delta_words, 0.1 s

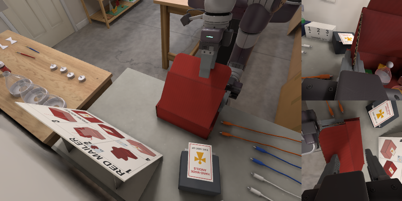R 147 350 368, -3 96 -28, -47 -27 -84, 58. L 207 499 323, -52 8 -85, -85 1 52, 6. Base. Camera 615, -7 80 59, 100 8 0

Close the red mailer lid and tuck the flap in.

R right 4 down 26 away 7 tipaway 0 open 1 L down 1 near 1 tipaway 1 tipright 1 close 6 B500500500
